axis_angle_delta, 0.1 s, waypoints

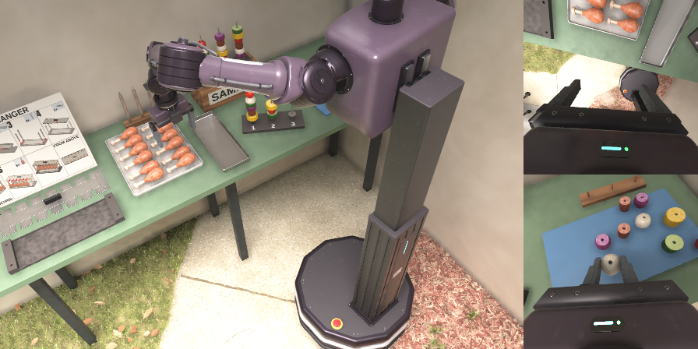R 450 -351 70, 65 -28 -71, -41 -91 0, 34. L 452 429 293, 0 0 -100, 0 -100 0, 110. Base. Camera -533 803 1245, 54 -37 -76, -63 -77 -7

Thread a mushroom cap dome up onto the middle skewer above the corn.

right position: -0.4 6.8 5.5; rotation: -0.34 -0.25 0.91 0.6; gripper: 2.9
left position: 0.0 0.0 0.0; rotation: -0.04 -1.00 0.09 0.1
base: 0.0 0.0 0.0
